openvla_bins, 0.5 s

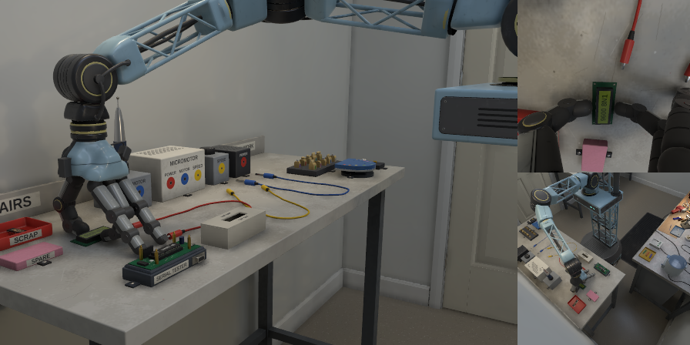R -290 114 920, -1 98 21, 89 10 -44, 34, tips 0 -30 158, 30 122 160, 0 27 159, -30 125 157. Base. Camera 306, 1 -98 -21

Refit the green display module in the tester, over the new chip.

128 128 128 128 128 128 24 128 130 127 128 123 133 128 123 126 128 124 132 128 128 128
